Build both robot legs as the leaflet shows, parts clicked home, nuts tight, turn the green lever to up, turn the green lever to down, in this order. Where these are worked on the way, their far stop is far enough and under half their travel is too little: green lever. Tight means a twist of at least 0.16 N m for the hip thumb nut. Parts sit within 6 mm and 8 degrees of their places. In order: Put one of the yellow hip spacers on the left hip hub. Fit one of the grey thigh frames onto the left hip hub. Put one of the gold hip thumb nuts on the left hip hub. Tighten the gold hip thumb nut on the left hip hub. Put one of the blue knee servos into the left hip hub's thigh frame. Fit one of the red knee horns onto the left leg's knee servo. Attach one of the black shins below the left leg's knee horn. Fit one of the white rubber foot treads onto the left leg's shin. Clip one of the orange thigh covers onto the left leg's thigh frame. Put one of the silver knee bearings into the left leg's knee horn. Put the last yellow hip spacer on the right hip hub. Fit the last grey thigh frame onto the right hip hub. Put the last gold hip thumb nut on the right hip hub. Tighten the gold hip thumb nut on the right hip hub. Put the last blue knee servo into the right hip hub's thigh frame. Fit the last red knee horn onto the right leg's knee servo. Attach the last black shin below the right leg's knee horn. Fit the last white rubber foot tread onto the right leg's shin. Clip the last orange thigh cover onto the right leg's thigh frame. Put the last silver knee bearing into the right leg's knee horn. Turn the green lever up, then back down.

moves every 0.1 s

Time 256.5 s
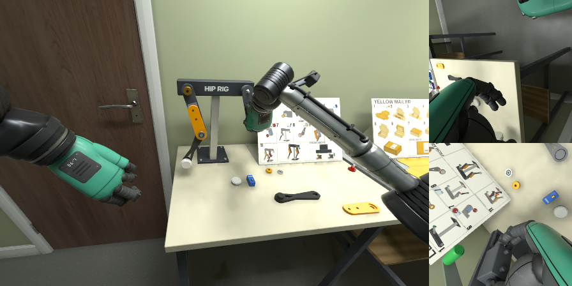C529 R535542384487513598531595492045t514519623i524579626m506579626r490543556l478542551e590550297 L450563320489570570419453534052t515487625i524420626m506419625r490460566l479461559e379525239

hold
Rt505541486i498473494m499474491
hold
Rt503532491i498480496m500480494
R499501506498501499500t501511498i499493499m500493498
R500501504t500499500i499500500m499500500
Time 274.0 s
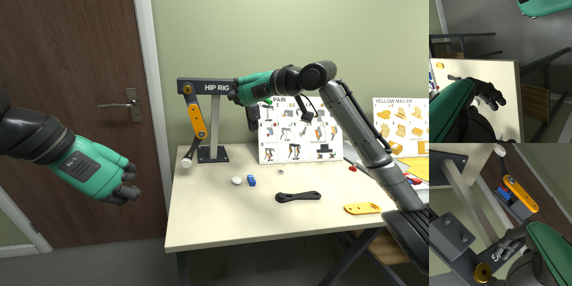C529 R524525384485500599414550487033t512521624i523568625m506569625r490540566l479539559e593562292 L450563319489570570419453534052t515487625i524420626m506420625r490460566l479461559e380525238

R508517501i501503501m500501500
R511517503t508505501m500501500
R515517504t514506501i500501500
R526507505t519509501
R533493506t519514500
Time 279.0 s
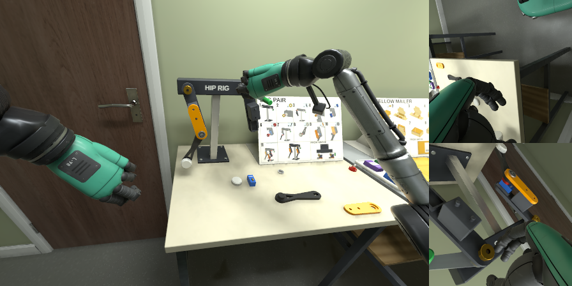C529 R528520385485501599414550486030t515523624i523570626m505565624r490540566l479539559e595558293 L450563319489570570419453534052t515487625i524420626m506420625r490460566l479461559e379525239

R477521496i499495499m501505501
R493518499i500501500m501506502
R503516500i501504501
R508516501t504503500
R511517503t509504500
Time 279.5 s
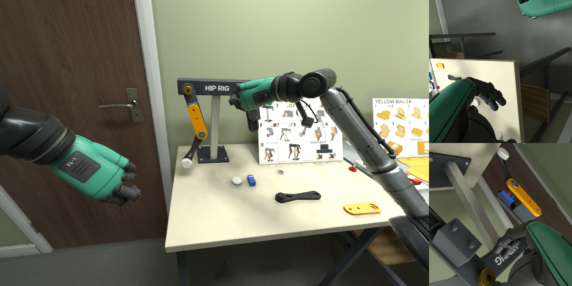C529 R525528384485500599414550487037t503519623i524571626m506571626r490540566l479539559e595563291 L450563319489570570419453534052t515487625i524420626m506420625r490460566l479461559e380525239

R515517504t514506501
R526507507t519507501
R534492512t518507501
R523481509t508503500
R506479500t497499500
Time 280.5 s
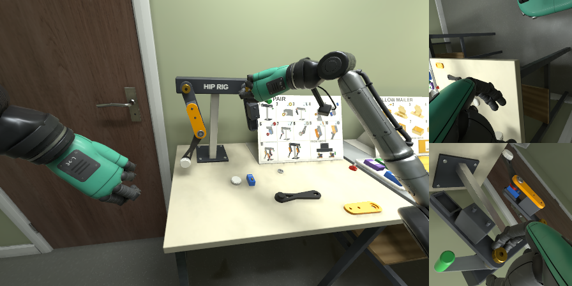C529 R531521385485503599415551485039t516523625i529580627m506574626r490540566l479539559e596558290 L450563319489570570419453535052t515487625i524420626m506419625r490460566l479461559e379524238

R463498492i494494499m498478494
R475517494m500498499
R494520499i500499500m501507502
R503513501m501509503
hold
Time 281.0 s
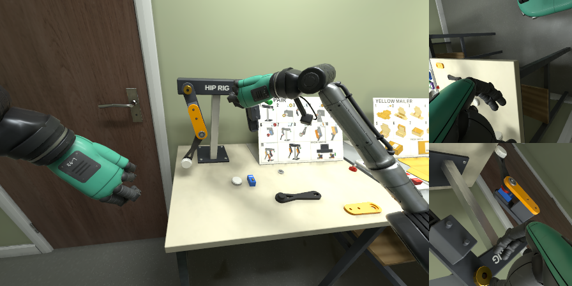C529 R524526384485500599414550487033t509522624i524570625m506570625r490540566l479539559e594561292 L450563319489570570419453534052t515487625i524420626m506419625r490460566l479461559e379525239

Rt506501500i500501500
Rt508501500
R502504501t509502500
R505508502t510502500
R509514502t510503500
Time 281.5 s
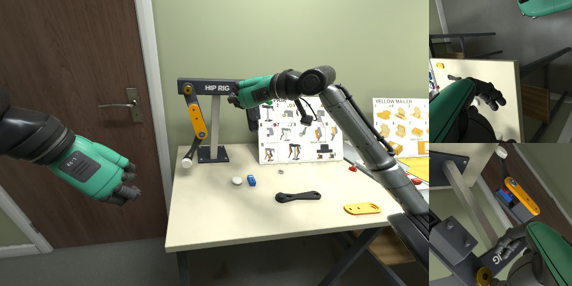C529 R524526384485500599414550487035t508521624i524571625m506571625r490540566l479539559e595562292 L450563319489570570419453534052t515487625i524420626m506419625r490460566l479461559e380525239

R512518503t513503500
R517518505t517504500
R527508510t519504501
R534494512t518506500
R523482508t503502500
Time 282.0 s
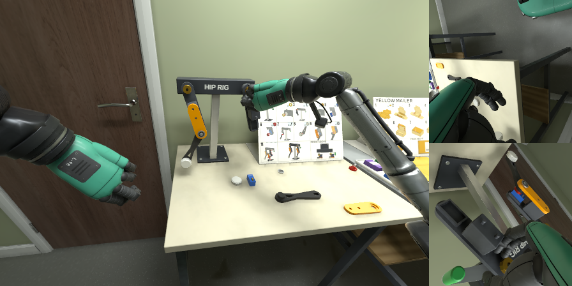C529 R536528386485501599414550486033t524525624i523571625m507574626r490540566l479539559e599562287 L450563319489570570419453535052t515487625i524420626m506419625r490460566l479461559e379525238

R506480500t494499500
R498478498t491498500m499494499
R494476498m497489498
R490476496m496483497
R488478496m496480496
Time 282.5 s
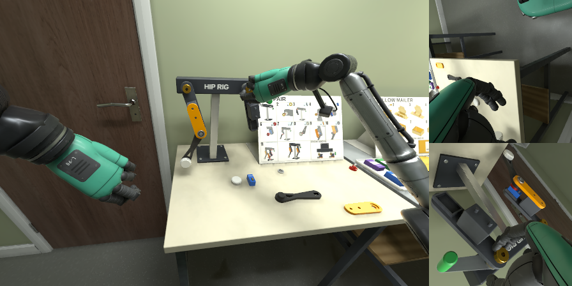C529 R534523385485504599416551485041t515523624i528575626m508583627r490540566l479539559e597558290 L450563319489570570419453535052t515487625i524420626m506419625r490460566l479461559e379524238

R487490495i497497500m496477496
R487505495i494493499m497478495
R494516497i495488498m500497499
Ri498495499m501507502
R501503501i501500500m501509502
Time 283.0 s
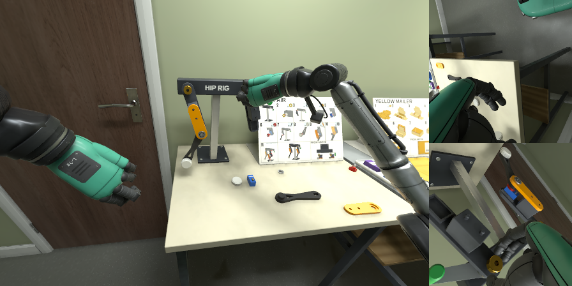C529 R530525385485501599414550487029t515523624i522568625m506567624r490540566l479539559e597560290 L450563319489570570419453534052t515487625i524420626m506419625r490460566l479461559e379525238

Ri501502501m501506502
hold
hold
Rt500501501i500498500m500498500
Rt500504501i501494500m500495500
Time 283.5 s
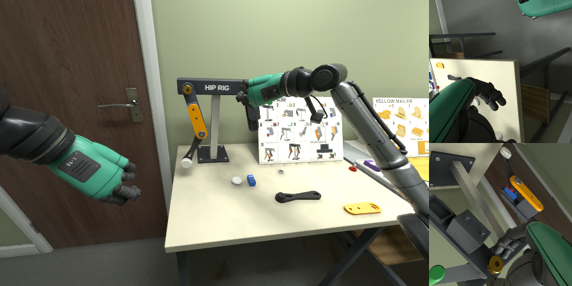C529 R530525385485501599414550486031t515524624i523569626m506569625r490540566l479539559e597561290 L450563319489570570419453534052t515487625i524420626m506419625r490460566l479461559e379525238

Rt500505500m500495500
Rt500506500i500494500m500495500
Rt500506500i500494500m500494500
Rt499500500i500499500m500495500
Rt500505499i499496499m500498499
Rt501519494i498490497m499493496r500501498l500500498
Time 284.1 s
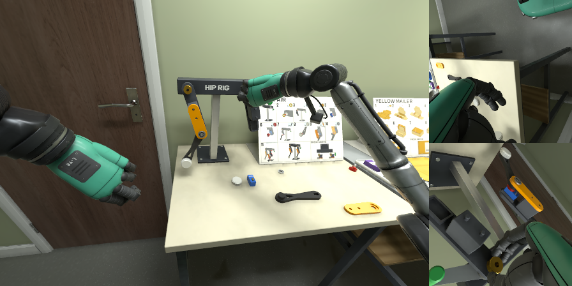C529 R530525385485501599414550486021t515528625i524564626m507563626r490540566l479539559e597561290 L450563319489570570419453534052t515487625i524420626m506419625r490460566l479461559e379525238

Rt503526490i498486495m499489494r500500497
Rt503525491r500500497l501500497
R500500499500500501500i498486495r500500497
R500500499499500507500m500489496r500500497l501501498
R500499499498500513500r500500497l500500498
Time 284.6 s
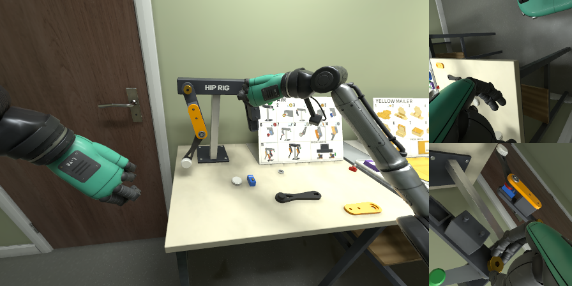C529 R530525385485501599411543486017t514530624i525563626m506562625r490540561l479540555e597561290 L450563319489570570419453534052t515487625i524420626m506419625r490460566l479461559e379525238

R500499499498500516500t505527490i496485495m500488495r500500497l500500498
R500499499498500517500t506526491l500500498
R500499499498500517500r500501497l500501498
R500498499498500517500t508529488i497485494m499487494l500501498
R500498499498500518500t509532486i497484494m499485493
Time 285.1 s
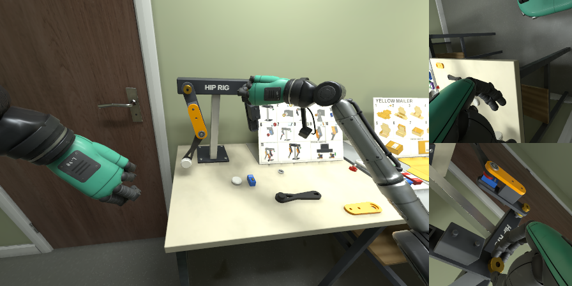C529 R530525385485501599402513485017t510531624i524561625m507563625r491541557l479541552e597568287 L450563319489570570419453534052t515487625i524420626m506419625r490460566l479461559e379525238

R500497499498500517500t511533486i497483494m499484493r499501499l500501499
R500497499499500513500t512533486l500501499
R500497499499500509500t513533486m498483492r499501499
R500499499500500497500
hold
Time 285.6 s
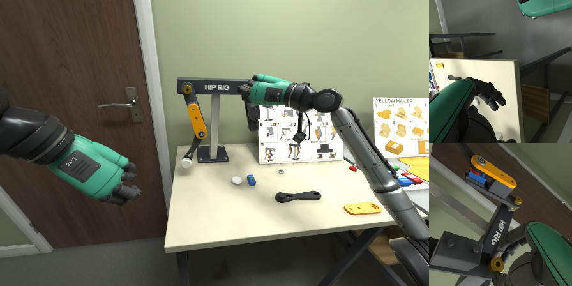C529 R530525385484502599401502484016t510531624i525561626m505562625r490542556l478542551e596572285 L450563319489570570419453534052t515487625i524420626m506420625r490460566l479461559e379525238

Rt515533485i496483493r500501500
hold
R500499499500500500500
Rt508519494i497490497m501492497
R499500498t500501500i499499500m500499500
Rt499499500i499500500m500501500r500499500
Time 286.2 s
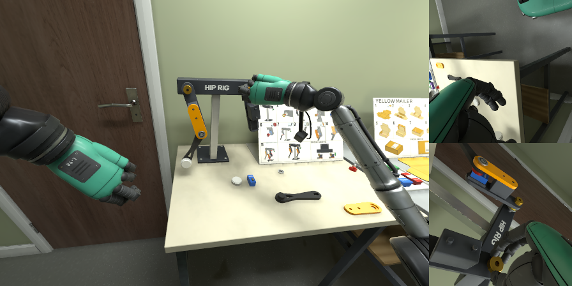C529 R530525385484502599401503484017t511530624i526562626m505562625r490543556l478542551e596571286 L450563319489570570419453534052t515487625i524420626m506420625r490460566l479461559e379525238

Rt500499500i500501500m500502500
Rt501499500i500502500m500502500
Rt501498500i500502500m500503500
Rt502493500i499509499m500508500r500499502l500499501
Rt503493500m501507500r500499506l501498505
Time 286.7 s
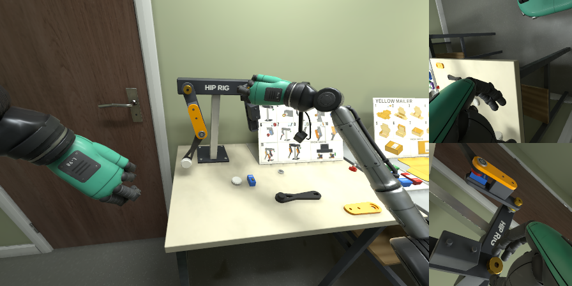C529 R530525385484502599401502484030t512524624i525568626m505569625r490541557l478541552e596571286 L450563319489570570419453534052t515487625i524420626m506419625r490460566l479461559e379525239

Rt503495500l500499504
Rt502499500i499502500l500499503
Rr500500502l500500502
R501500499t501501500m501500500r500500502
R501500497r500500502l501500502
R501499494r500500502
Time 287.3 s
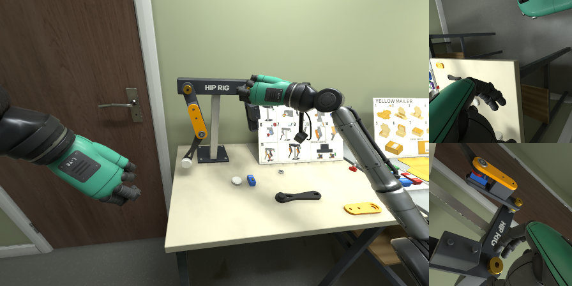C529 R530526384484502599401502484035t514522624i524572625m506572625r490540564l478540557e597572285 L450563319489570570419453534052t515487625i524420626m506420625r490460566l479461559e379525238

R502499490498500501500r500500502l500500502
R505499484492500502500r500500502
R510501478484501503500
R514503472476501505500
R517504468472502506500l501499501
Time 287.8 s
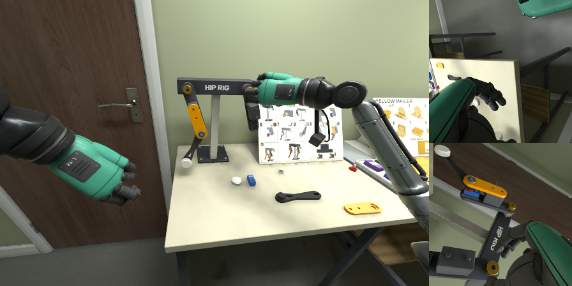C529 R534527374485523596401494486035t515522624i524572625m507572625r490540566l478540559e602569282 L450563319489570570419453534052t515487625i524420626m506419625r490460566l479461559e379525238

R519506467470503505500
R520507467470505505500
R520508467470506504500
R520510467470506504500
R521512468470507503500
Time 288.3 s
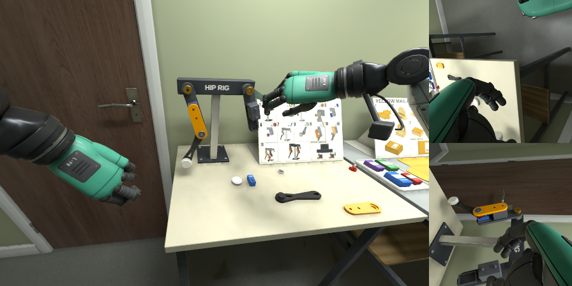C529 R545533355489569572402482502035t515522624i524572625m507572625r490540566l479539560e610562277 L450563319489570570419453534052t515487625i524420626m506420625r490460566l479461559e379525238

R521513469470508502500
R520514470470509501500
R519517471470509500500
R518520473470509500500
R516521478472509499500
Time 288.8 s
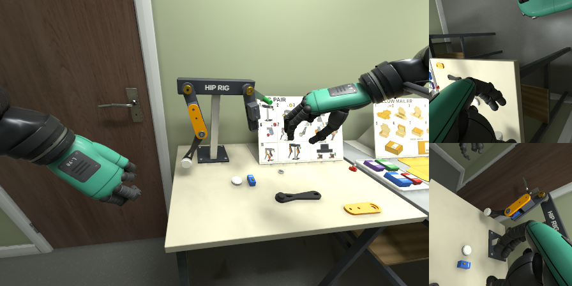C529 R556543337496596526405488527035t515522624i524572625m507572625r490540566l479539560e616556272 L450563319489570570419453534052t515487625i524420626m506420625r490460566l479461559e379525239

R512521484476509498500
R508519489483506498500
R504516493491503498500
R502511497
R500504499499500500500
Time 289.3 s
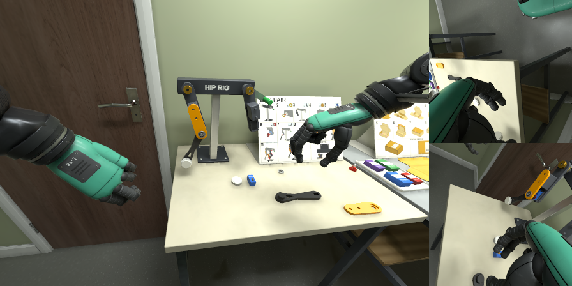C529 R560553331500600500408500538035t515522624i524572625m507572625r490540566l479539560e618556269 L450563319489570570419453534052t515487625i524420626m506420625r490460566l479461559e379525238

hold
hold
hold
B500498500
B500490500
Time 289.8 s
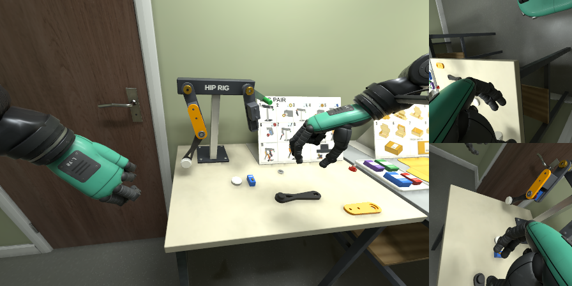C529 R560553331500600500408500538035t515522624i524572625m507572625r490540566l479539560e618556269 L450563319489570570418453534052t515487625i524420626m506420625r490460566l479461559e380525238

B499478500
B499466500
B499457500
B499451500
B499447501
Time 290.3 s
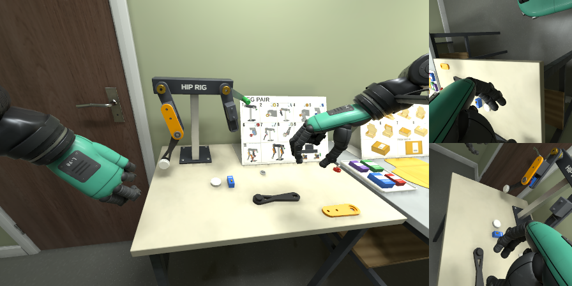C529 R560553331500600500408500538035t515522624i524572625m507572625r490540566l479539560e615556269 L450563319489570570419453534052t515487625i524420626m506419625r490460566l479461559e376525238

B499445501
B499447500
B499452500
B499459500
B499469500
